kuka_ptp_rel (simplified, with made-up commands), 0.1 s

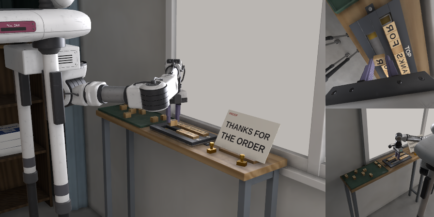R joints 70 92 -82 117 96 -96 -31, 662 -86 70, 0 0 -100, 98 -20 0, 31. Torso joints 681. Base. Camera -407 -1441 564, 58 77 -25, 80 -60 0

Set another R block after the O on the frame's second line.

PTP_REL {A1 0.51, A2 -0.48, A3 -0.11, A4 -0.47, A5 -0.35, A6 -0.07, A7 -3.89}
GRIP(0.0)
